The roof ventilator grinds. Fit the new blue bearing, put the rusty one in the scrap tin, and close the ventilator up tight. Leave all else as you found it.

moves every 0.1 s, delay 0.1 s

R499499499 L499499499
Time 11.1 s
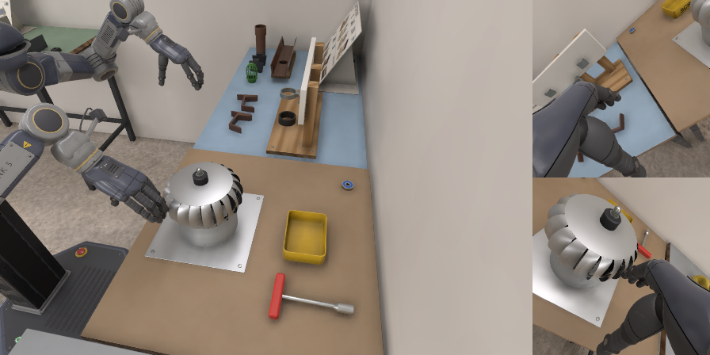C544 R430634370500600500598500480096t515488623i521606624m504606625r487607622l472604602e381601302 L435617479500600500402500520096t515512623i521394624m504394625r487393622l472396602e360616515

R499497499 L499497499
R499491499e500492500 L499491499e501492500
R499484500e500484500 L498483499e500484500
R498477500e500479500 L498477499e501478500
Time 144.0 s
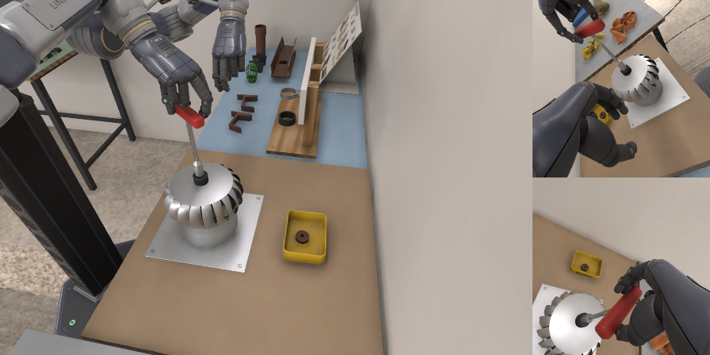C544 R463583386501600500588499453043t501519623i524573625m511579626r490541563l478540557e421541323 L475597443500600500513500599042t515481624i524425625m506425625r490460566l479461560e431583510

R498500499499485500500t514502502i500501500r500500501l501500501
R497500499499469499500t513500502i500503500m497497500r500500502l500500502
R496500499500461499500t511499501i500503500e488515465
R497499499500458498500t507499500m498499499r500500502e486519465
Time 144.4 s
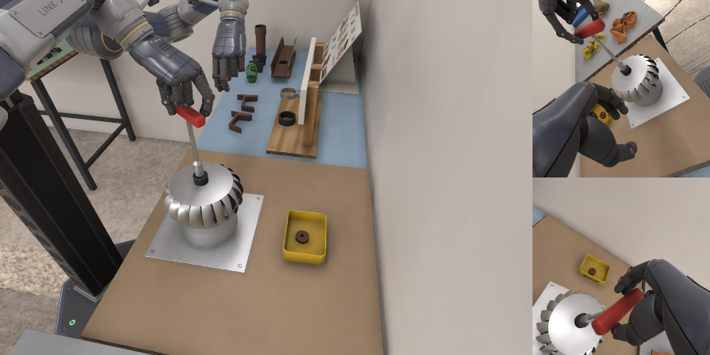C544 R463583386502600499599498484044t510518624i524575625m508578626r490541564l478540558e417545312 L475597443500600500513500599042t515481624i524425625m506425625r490460566l479461560e431583509

R498499500500458498500t504499500i500501500m498499499
R498499501501458498500t501499500l501499501
R498499501502457498500e491533479
R498499499503460496500
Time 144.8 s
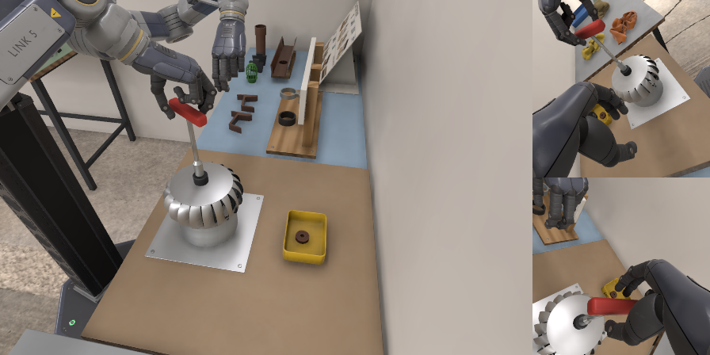C544 R462583386504600502588496546045t516517624i524576625m506576625r490541565l478539559e412557301 L475597443500600500513500599042t515481624i524425625m506425625r490460566l479461560e431583510

R496500498508475489500m500501500r500500501
R494501498516491483500
R491501498520499480500e470548476
R490501499521500479500e465554480
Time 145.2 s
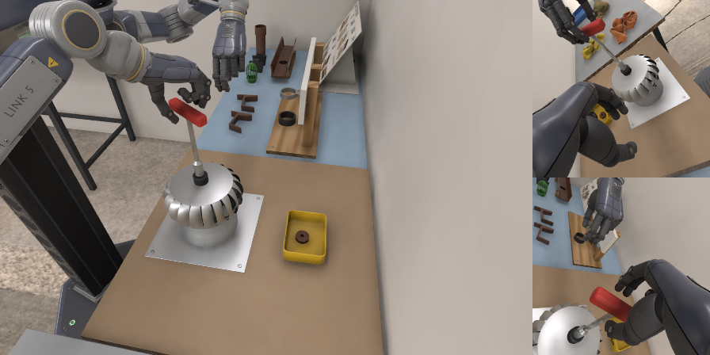C544 R462583387517597516568477569045t515517624i524576625m506577625r490541566l479539559e407571294 L476597443500600500513500599042t515481624i524425625m506425625r490460566l479461560e431583510

R490502500522500480500
R492503500522500480500
R494503499522500479500
R495503498522499478500
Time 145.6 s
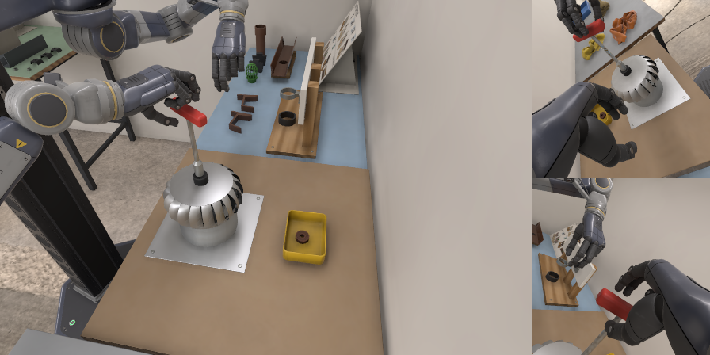C544 R460583388548573548552432552045t515517624i524576625m506577625r490541566l479539559e385605291 L475597443500600500513500599042t515481624i524425625m506425625r490460566l479461560e431583510

R495503498519499481500
R496502499516500485500
R499502499514500487500
R501503497515501486500e506460473
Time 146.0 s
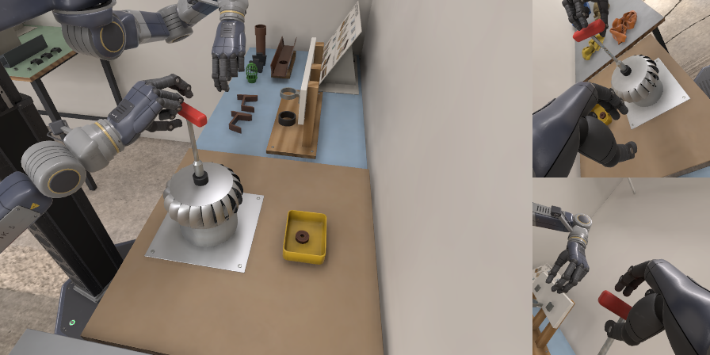C544 R459583388564543564530410531045t515517624i524576625m506577625r490541566l479539559e373609289 L475597443500600500513500599042t515481624i524425625m506425625r490460566l479461560e431583510

R500504495518501483500e508481491
R496503499518499482500e509504506
R496503501516499485500e510513512
R497502501511499490500
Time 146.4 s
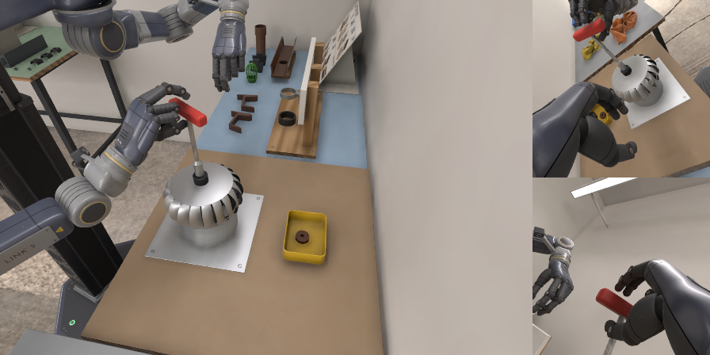C544 R459584387570510570507400507045t515517624i524576625m506577625r490541566l479539559e376607289 L475597442500600500513500599042t515481624i524425625m506425625r490460566l479461560e431583509

R498500500
hold
hold
Rt500501500i500499500
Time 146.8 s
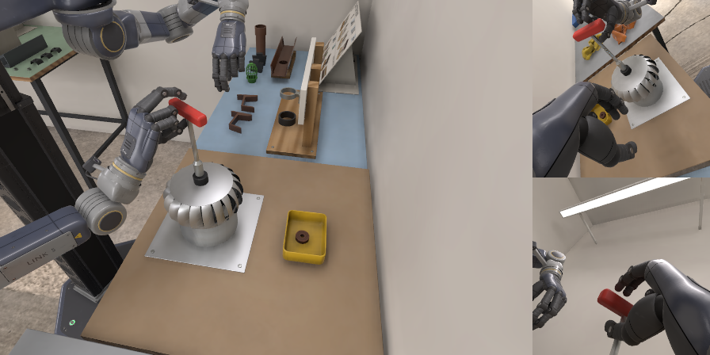C544 R459584387570501571500400501045t515517624i524576625m506577625r490541566l479539559e377608290 L475597443500600500513500599042t515481624i524425625m506425625r490460566l479461560e431583510

R499499500500501500500t500509500i500491500m500492500
R499499501t500512500i500488500m500489500
Rt500511500i500488500m500489500
R498499501500501500500t500510500i500495500m500490500
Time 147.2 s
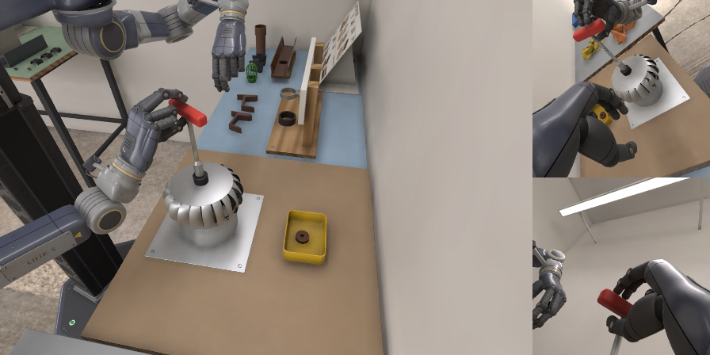C544 R459584388571501571501400501025t515527624i524566625m506567625r490541566l479539559e377609290 L475597443500600500513500599042t515481624i524425625m506425625r490460566l479461560e431583510

R498499500t500503500i500495500m500496500
Rt499500500i500499500m500496500
Rt501511497i499493498m500495498r500500499l500500499
Rt502525491i498487496m500489495r500500497l500500498
Rt504535484i497482493m499485492l501500497
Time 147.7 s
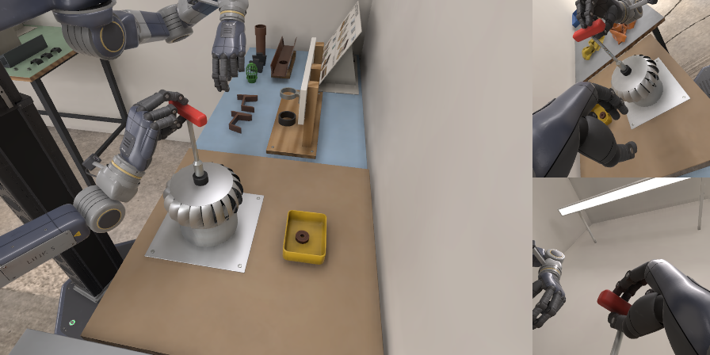C544 R459584388572501570501400501018t515530624i524563625m506563625r490541566l479539559e376609291 L475597443500600500513500599042t515481624i524425625m506425625r490460566l479461560e431583510

Rr500500497
Ri497481493m499484493r500500497l501501497
hold
Rt504531486i498482493r500500497l500500498
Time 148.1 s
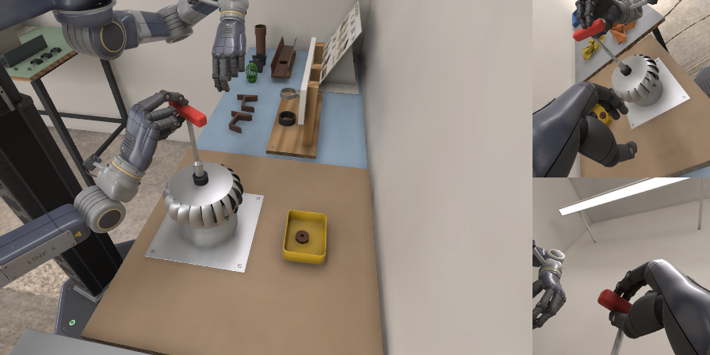C544 R459584388571501570501400501016t515532624i523563625m506563625r490540562l479540556e377609291 L475597443500600500513500599042t515481624i524425625m506425625r490460566l479461560e431583510

Rt503529488i498483494m499486494r500500497l500500498
Rt503526490i498485495m499487495l500500498
Rt502523491i497487495m499488495r500501497l500501498
Rt502521493i497488496m499490496l500501498
Rt502519493i498489496
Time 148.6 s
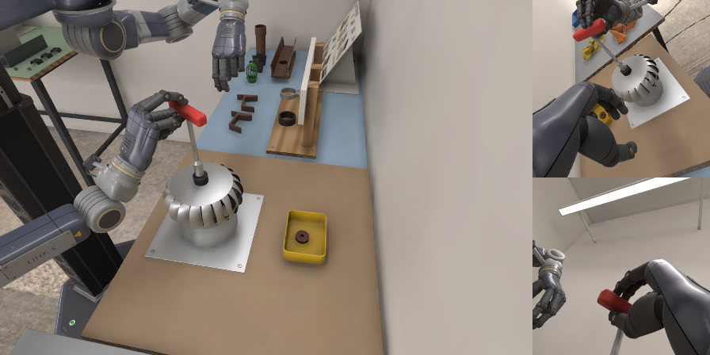C544 R459584388572501570501400501017t515531624i523563625m507563625r490541557l479541552e376609291 L475597443500600500513500599042t515481624i524425625m506425625r490460566l479461560e431583510

R499499500t502519494i499489497m499491496r500501499l500501499
R499495500l500501499
R498492500t502522492i498488496m499490496r499501499
R497488499t502523492r499501499
R498486499
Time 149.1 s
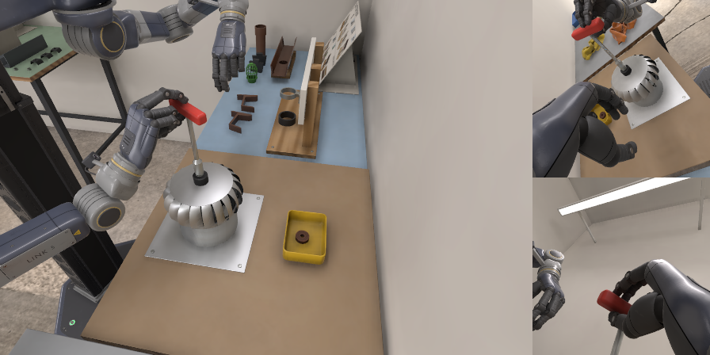C544 R459582388571501570501400501017t515530624i524562626m506562625r490542556l478542551e376609291 L475597443500600500513500599042t515481624i524425625m506425625r490460566l479461560e431583510

R498487499t503524491
R498489499
R499492495499500500500
R500495490498501502500
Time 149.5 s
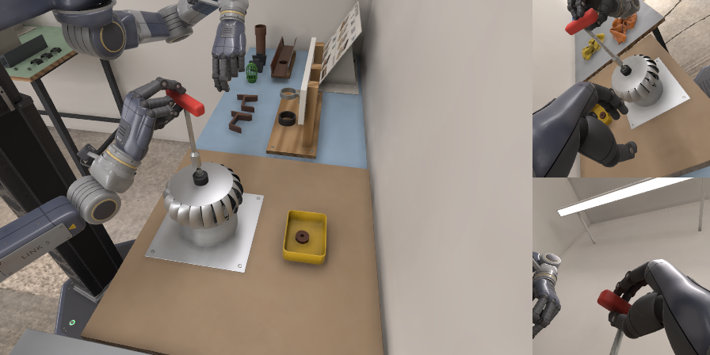C544 R459577388571501570501400501017t516531624i524562625m506562625r490542556l478542551e377609291 L475597443500600500513500599042t515481624i524425625m506425625r490460566l479461560e431583510

R501497478495503506500e486482483
R502499466491504509500t502524491i498487496m500490496e477471476
R503501458486506514500e469462473
R504502455483508518500
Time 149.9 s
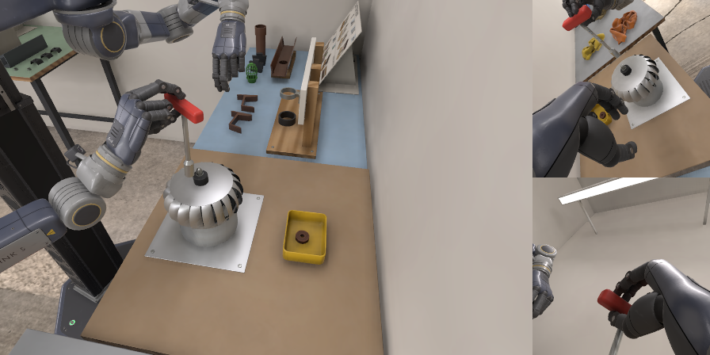C544 R461577376574517566512401511017t516531624i523562626m506562625r490542556l478542551e367597281 L475597443500600500513500599042t515481624i524425625m506425625r490460566l479461560e431583510

R504503459483509521500
R505504464483509522500
R504507469483508523500t501522492i499488496
R504508471484509524500
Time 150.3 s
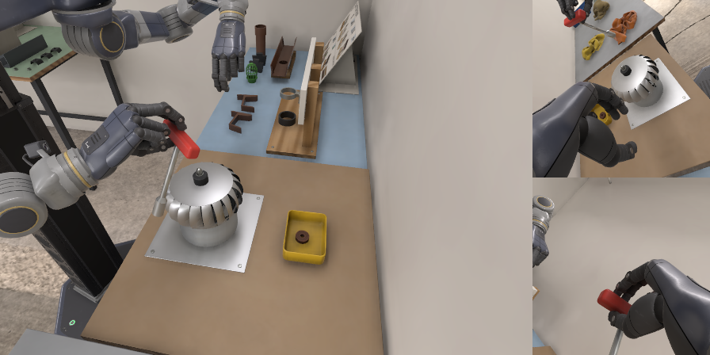C544 R462580360571550550541414529017t516531624i523562626m506562625r490542556l478542551e358587276 L475597442500600500513500599042t515481624i524425625m506425625r490460566l479461560e431583510

R504510473485509524500e509463495
R505512476485508525500t501521493i498489496m499491496
R505513478486508525500
R505515480486507525500
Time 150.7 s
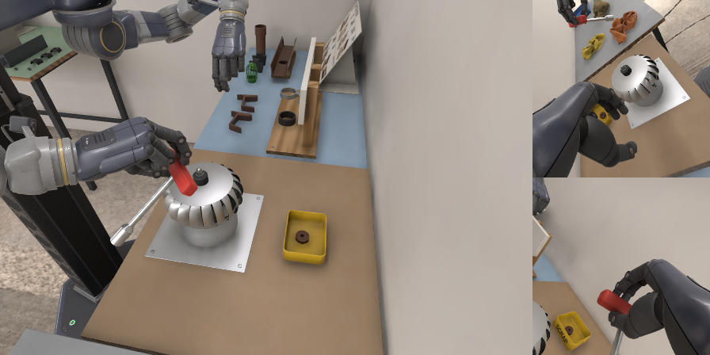C544 R464587346546585524576448539017t515530624i524562626m506562625r490542556l478542551e362566274 L475597442500600500513500599042t515481624i524425625m506425625r490460566l479461560e431583509

R505518482487505525500
R505520485489504524500
R503521488491503519500t502522492e525480509
R502522491493501514500e520487508
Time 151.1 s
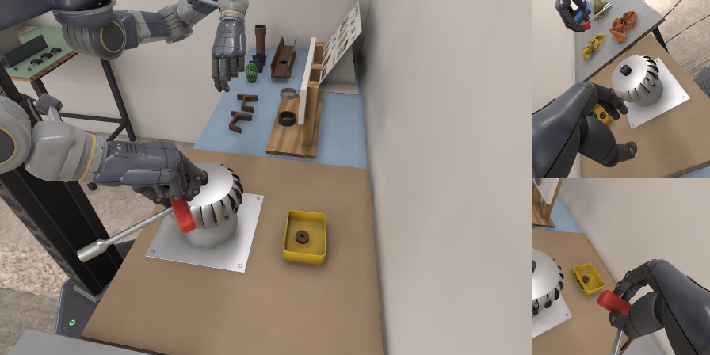C544 R465596338513599506591486539017t515530624i524562625m506562625r490542556l478542551e374554277 L475597443500600500513500599042t515481624i524425625m506425625r490460566l479461560e431583510

R500518494495500509500e514496505
R499513497497500505500t503523492i498489496m500490496e510501503
R499507499499500502500
hold
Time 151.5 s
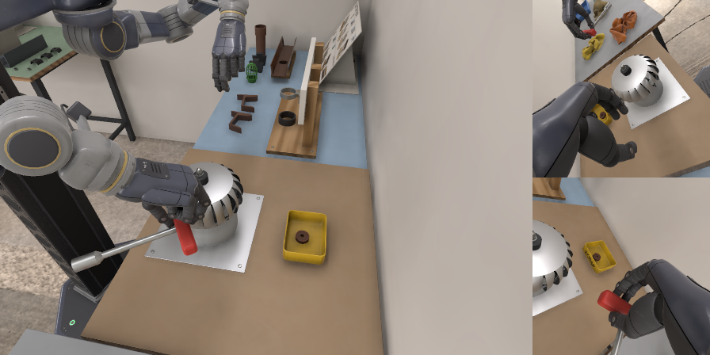C544 R465603336500600500592500539017t515530624i524562625m506562625r490542556l478542551e378553278 L475597443500600500513500599042t515481624i524425625m506425625r490460566l479461560e431583510

hold
hold
B500500502
B500499508
B500497517
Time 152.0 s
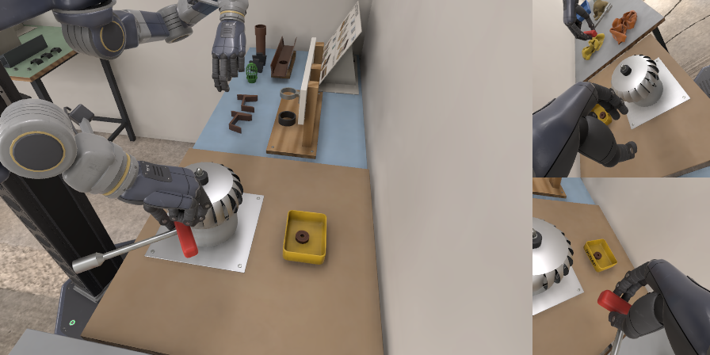C544 R466603336501600500592500539017t515530624i524562625m506562625r490542556l478542551e379553278 L475597443500600500513500599042t515481624i524425625m506425625r490460566l479461560e430583510

B499496527
B499495536
B499493544
B499492551
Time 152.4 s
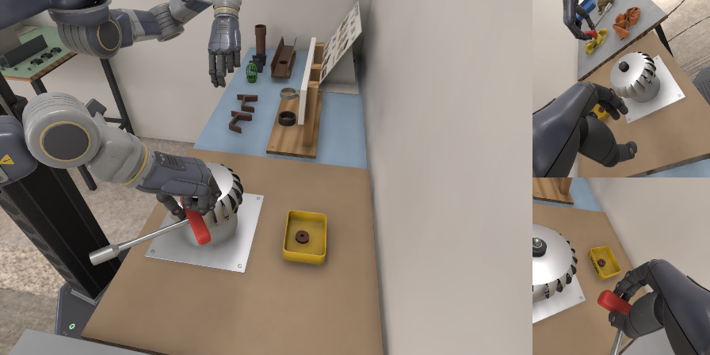C544 R470603344501600500588499547017t515530624i524562625m506562625r490542556l478542551e391553279 L470597452500600500504500600042t515481624i524425625m506425625r490460566l479461560e417583515

B499491558
B499490564
B499489570
B499489574
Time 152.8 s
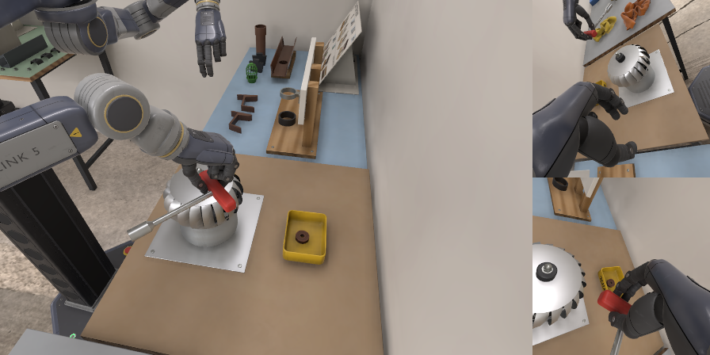C544 R477603362501600500578500563017t515530624i524562625m506562625r490542556l478542551e412553283 L458597467500600500485500599042t515481624i524425625m506425625r490460566l479461560e393583520

B499489577
B499488579
R499499499 B499488580
B499488580
